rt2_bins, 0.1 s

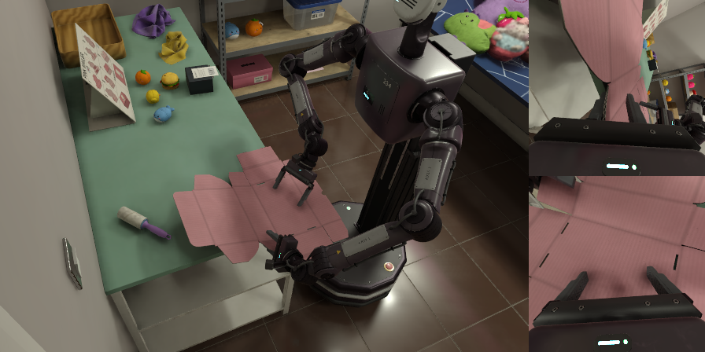R 408 -9 799, 60 27 -76, 42 -91 1, 108. L 561 159 823, 14 -91 -38, -40 -40 82, 34. Base. Camera 925 847 2015, -29 -60 -75, -92 39 4

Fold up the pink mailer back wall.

0 128 128 128 128 128 129 5 121 128 132 130 96 118 180 128 128 128
